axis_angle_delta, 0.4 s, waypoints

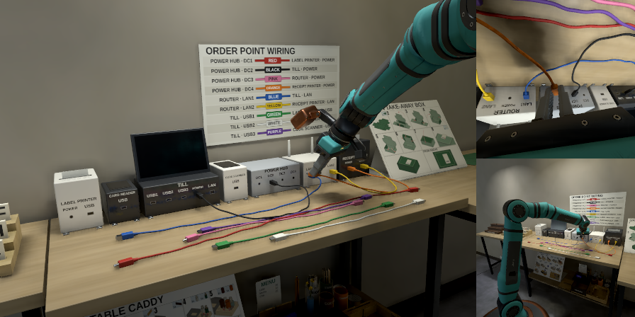R 809 -143 81, 50 29 -82, -50 87 1, 12. Camera -97 413 330, 93 -32 -19, -34 -94 -5

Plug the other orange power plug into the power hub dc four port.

position: 3.1 1.1 -2.0; rotation: -0.03 0.01 -1.00 19.1; gripper: 0.0
